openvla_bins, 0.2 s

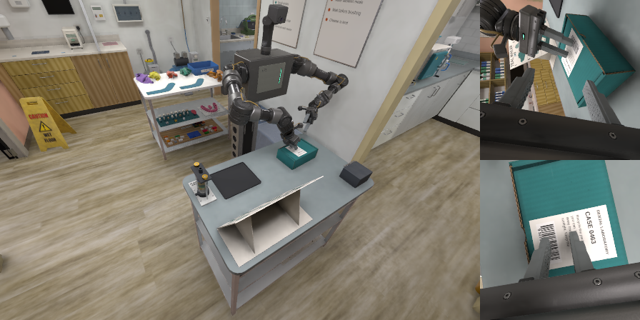R 337 -83 1254, 43 51 74, 58 48 -66, 28. L 426 -223 1308, -48 78 -40, 27 57 78, 70. Base. Camera 1659, 4 -75 -66

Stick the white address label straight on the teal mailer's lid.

127 123 121 137 124 133 65 128 128 128 128 128 128 163 128 128 128
